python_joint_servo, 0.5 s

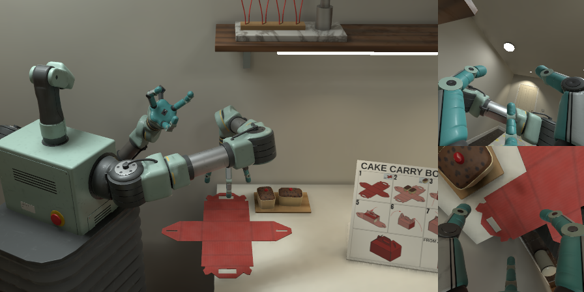R joints 99 43 -106 96 -114 100 50, 508 -263 89, -7 -4 -100, -86 51 4, 133, tips 0 -81 146, 54 31 147, -69 40 146. L joints 44 -7 -41 106 148 -42 91, 332 -177 448, -33 -66 68, -30 76 58, 94, tips 0 55 147, 48 -27 146, -48 -27 147. Torso joints 377. Base. Camera -896 -987 1102, 77 42 -48, 47 -88 0
right.servo_j([1.724, 0.755, -1.857, 1.667, -1.988, 1.748, 0.876])
right.gripper.move(0.133)
right.move_thumb(0.000, -0.081, 0.146)
right.move_index(0.054, 0.031, 0.147)
right.move_middle(-0.069, 0.040, 0.146)
left.servo_j([0.764, -0.118, -0.724, 1.856, 2.580, -0.727, 1.594])
left.gripper.move(0.094)
left.move_thumb(0.000, 0.055, 0.147)
left.move_index(0.048, -0.027, 0.146)
left.move_middle(-0.048, -0.027, 0.147)
torso.move(0.377)
base.move(0.000, 0.000, 0.000)

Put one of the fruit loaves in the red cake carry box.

right.servo_j([1.770, 0.799, -1.932, 1.281, -1.893, 1.686, -0.080])
right.gripper.move(0.108)
right.move_thumb(0.000, -0.064, 0.146)
right.move_index(0.047, 0.028, 0.147)
right.move_middle(-0.056, 0.031, 0.147)
left.servo_j([0.763, -0.117, -0.723, 1.855, 2.581, -0.728, 1.594])
left.gripper.move(0.095)
left.move_thumb(0.000, 0.056, 0.146)
left.move_middle(-0.048, -0.027, 0.146)
